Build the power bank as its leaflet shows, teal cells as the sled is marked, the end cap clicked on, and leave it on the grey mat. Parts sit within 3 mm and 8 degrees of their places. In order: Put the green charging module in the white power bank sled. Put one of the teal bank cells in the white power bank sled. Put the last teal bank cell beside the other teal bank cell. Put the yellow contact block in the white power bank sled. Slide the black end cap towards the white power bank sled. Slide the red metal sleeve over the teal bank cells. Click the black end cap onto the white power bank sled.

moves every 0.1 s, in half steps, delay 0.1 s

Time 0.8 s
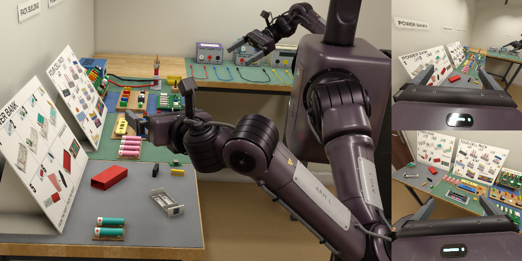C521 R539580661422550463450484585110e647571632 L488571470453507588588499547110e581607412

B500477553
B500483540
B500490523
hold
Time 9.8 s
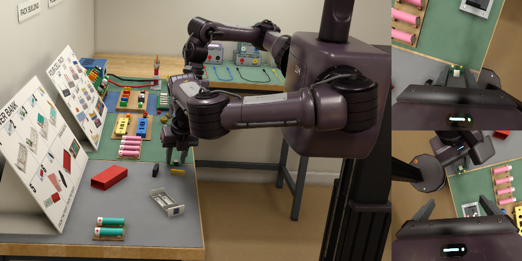C521 R503624609497596471400500510110e568561667 L495652586490594532596500527036e515578491

hold
hold
hold
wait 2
L501488498
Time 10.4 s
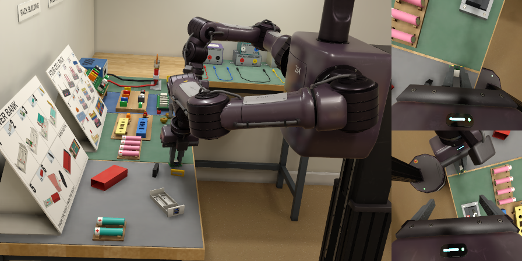C521 R503624609497596471400500510110e568561667 L495652586490594532596500527013e515578491

L501476496
L504462487500498500500
L503456474500496500500
L503470438500494500500
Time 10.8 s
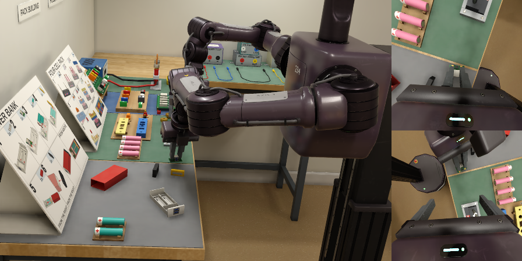C521 R503624610497596471400500510110e568561667 L495646584490594532596501528013e515576489

L502488405500490500500
L502496382499488498500e501484394
L504498374499488498500e510480393
L504500374498486499500e521492388
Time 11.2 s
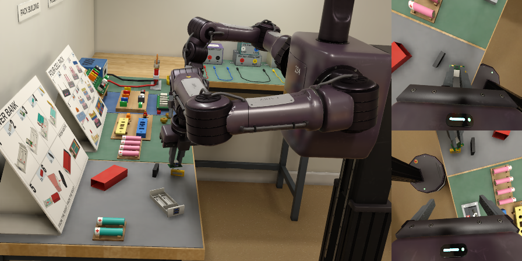C521 R503624609497596471400500510110e568561667 L495643563488594531594500535013e514573472

L504502374498486499500
L504500374498488499500
L504500374498488499500
L505502379499486498500
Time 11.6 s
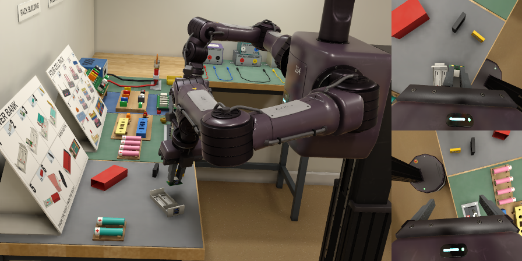C521 R503624609497596471400500510110e568561667 L496643535485594529589501545013e522572447

L504504391499488498500
L503504422500492500500
L502502457500496500500
L501500482
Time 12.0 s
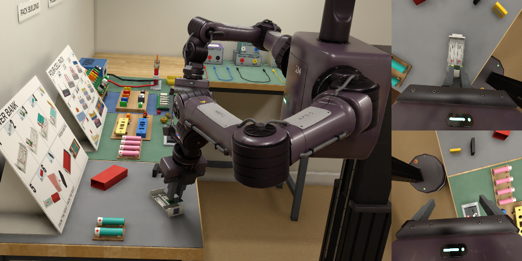C521 R504624609497596471400500510110e568561667 L497644515484595528586500551013e534572428

hold
hold
hold
hold
